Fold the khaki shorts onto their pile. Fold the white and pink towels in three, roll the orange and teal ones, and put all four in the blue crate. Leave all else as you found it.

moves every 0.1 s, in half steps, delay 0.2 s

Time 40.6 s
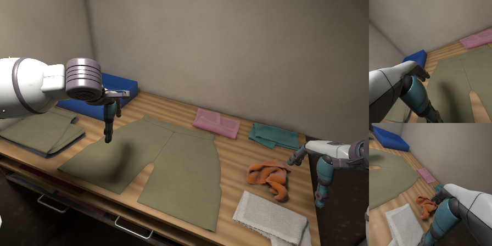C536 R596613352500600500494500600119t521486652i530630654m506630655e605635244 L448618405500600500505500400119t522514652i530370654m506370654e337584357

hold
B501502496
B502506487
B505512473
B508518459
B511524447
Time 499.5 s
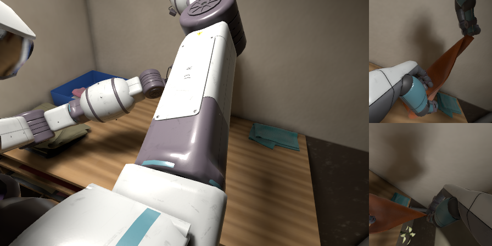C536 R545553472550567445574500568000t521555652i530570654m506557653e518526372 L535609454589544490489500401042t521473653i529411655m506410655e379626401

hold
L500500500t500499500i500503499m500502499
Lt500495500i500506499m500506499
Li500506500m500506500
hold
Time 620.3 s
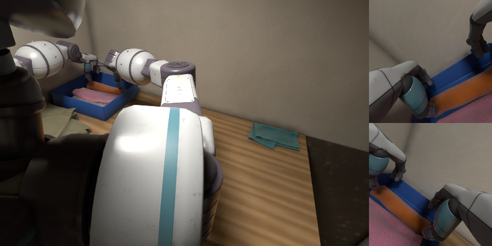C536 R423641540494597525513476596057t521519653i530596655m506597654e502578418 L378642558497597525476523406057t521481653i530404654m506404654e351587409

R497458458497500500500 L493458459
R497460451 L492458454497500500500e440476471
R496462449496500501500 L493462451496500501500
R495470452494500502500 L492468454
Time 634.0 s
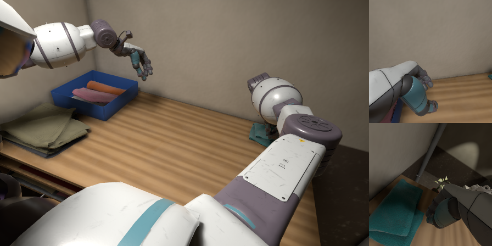C536 R614647450499600505589503454000t520552653i530565655m506564654e577577347 L466605489546588489477500403042t521473653i530411655m506410655e340578405

Ri500498499
hold
hold
Rt501503499
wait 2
R503502500t501501500i500500499m500502500
R506502501t501490501i500510501m500510501
R511504502498498501500t501477501i501520501m500526503
R515508504t501475500i500523500m500520500
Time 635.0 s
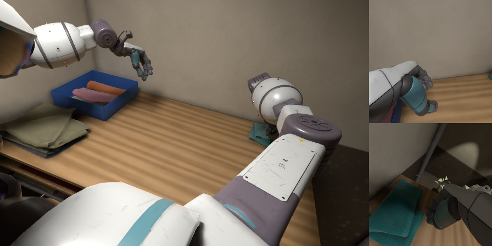C536 R614648450498600505589504454000t520551653i530566655m506564654e577577347 L466605489546588489477500403042t521473653i530411655m506410655e340578405

R518510504498498501500t500481500i500518500m500515499
R520512503498498501500i499510499m500508498
R520512503500498503500t500497500i499504500
R517514503500498503500m500503500
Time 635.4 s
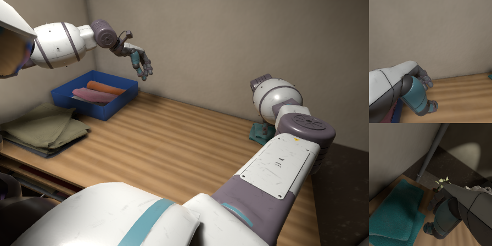C536 R617649451497600503589504455038t521528653i530588655m506586655e575578348 L466605489546588489477500403042t521473653i530411655m506410655e340578405

R512514504
R510514503500498500500
R508516501
R506516501
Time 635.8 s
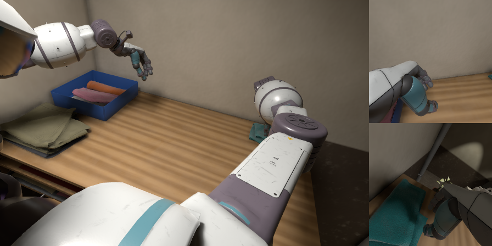C536 R620652452495600503590505457046t521525653i530592655m506591655e572580351 L466605489546588489477500403042t521473653i530411655m506410655e340578405

R503518500
R500518500
R500518500
R500518500
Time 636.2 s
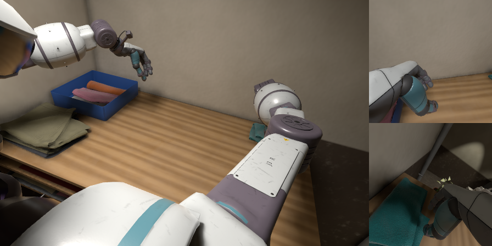C536 R621655452495600502590505457046t521525653i530592655m506591655e571581352 L466605489546588489477500403042t521473653i530411655m506410655e340578405

R500518500
R500516500
R500512500
R500508500
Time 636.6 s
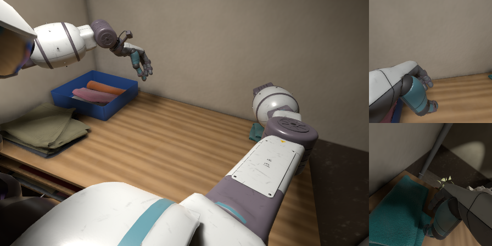C536 R621659452495600502590505457046t521525653i530592655m506591655e570584352 L466605489546588489477500403042t521473653i530411655m506410655e340578405

hold
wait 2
R502502499
R502506499
R500510500
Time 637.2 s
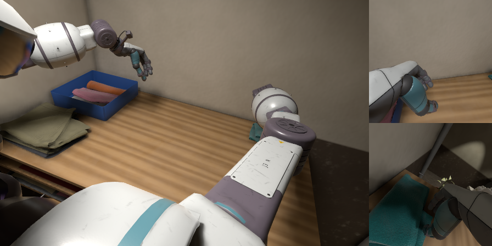C536 R621661452495600502590505457046t521525653i530592655m506591655e569585352 L466605489546588489477500403042t521473653i530411655m506410655e340578405

R498512501
R500514500
R500514500
R500510500
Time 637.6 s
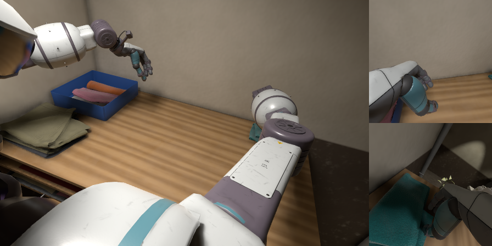C536 R621663452495600502590505457046t521525653i530592655m506591655e568586353 L466605489546588489477500403042t521473653i530411655m506410655e340578405

R498510501
Rt501500500
Ri501500500
hold
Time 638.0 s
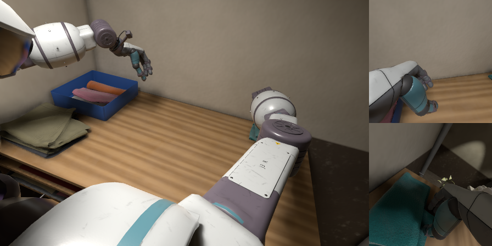C536 R622664452496600503590505457046t521525653i529591655m506591655e568586353 L466605489546588489477500403042t521473653i530411655m506410655e340578405

hold
Rt500502500i500498500m500498500
R498508504t500505500i500495500m500495500
Rm500495500
Rt500505500i500495500m500495500
R495508503t500504500i500494500m500495500
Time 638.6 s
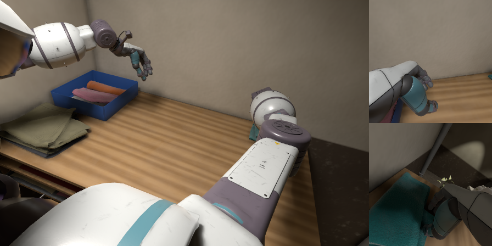C536 R622664452496600502590504457044t522526653i530591655m506589655e567587353 L466605489546588489477500403042t521473653i530411655m506410655e340578405

Rt500504500m500495500
Rt500504500i500494500m500495500
R497508502t500504500i500493500m500495500
R494508502t500505500m500495500
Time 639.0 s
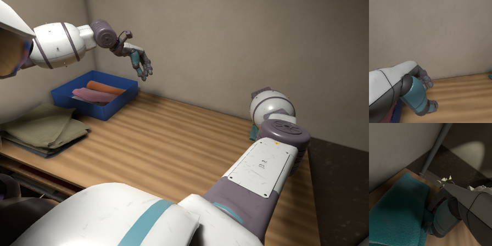C536 R621664452496600502590504457035t522530653i530588655m506584655e567587353 L466605489546588489477500403042t521473653i530411655m506410655e340578405

Rt500505500i500492499m500495500
Rt500505500i500492499m500495500
R497508502t500505500m500495500
R497506502t500506500i500495500m500494500
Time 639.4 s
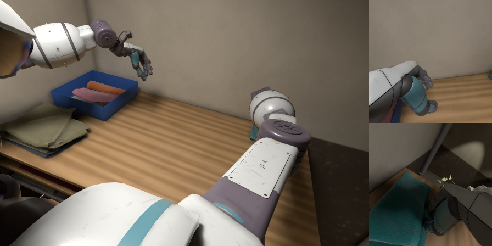C536 R621664452496600503590504457024t522535654i530582655m506577655e567586353 L466605489546588489477500403042t521473653i530411655m506410655e340578405

Rt500506500i500495500m500494500
R498506501t500506500i500495500m500494500
Rt500507500i500494500m500494500
Rt500508499i500495500m500494500
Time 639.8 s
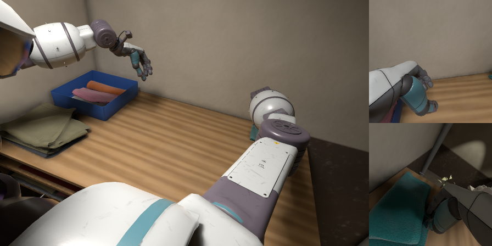C536 R620664453495600503590505457012t522540654i530575655m506570655e567587353 L466605489546588489477500403042t521473653i530411655m506410655e340578405

R500508500t500503499i500494500m500494499
R500508500i500494499m500495499
Ri500493500
Ri500493499
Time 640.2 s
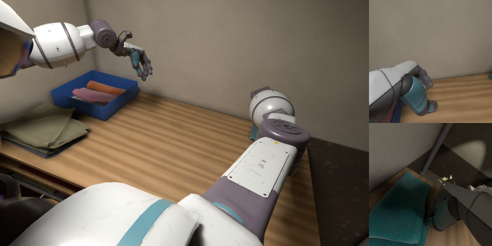C536 R620664453495600503590506457004t522543655i530570655m506565655e567587354 L466605489546588489477500403042t521473653i530411655m506410655e340578405

Rt500504499m500499500
Rt501517495i500491496m500495498
Rt503530489i499483492m501490495
Rt504540483i499477488m501487493
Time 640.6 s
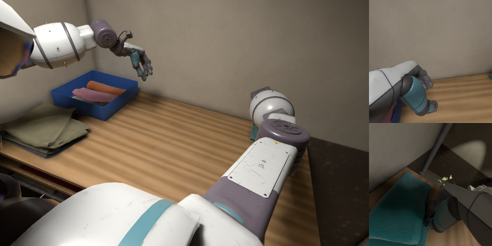C536 R620664453495600503590506457002t522541654i530565656m506562655e567587354 L466605489546588489477500403042t521473653i530411655m506410655e340578405

Rt504538484
hold
hold
R500502497
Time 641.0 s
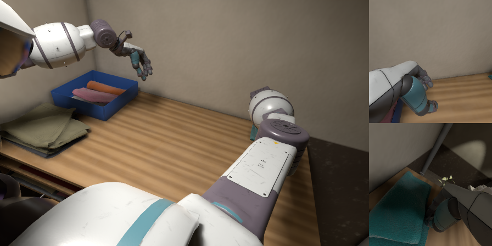C536 R620664453495600503590506457000t521544653i528565655m504559654e567587354 L466605489546588489477500403042t521473653i530411655m506410655e340578405

R499498498
R496488498i500475488
R492478499e511480495
R489470498e514476492
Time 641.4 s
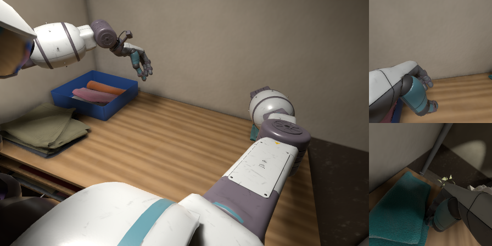C536 R620664453495600503590505457000t521545653i528565655m504559654e567586353 L466605489546588489477500403042t521473653i530411655m506410655e340578405

R487466499t503536484e514480492
R485470496e517486490
R484468499500498500500
R484468499502498499500
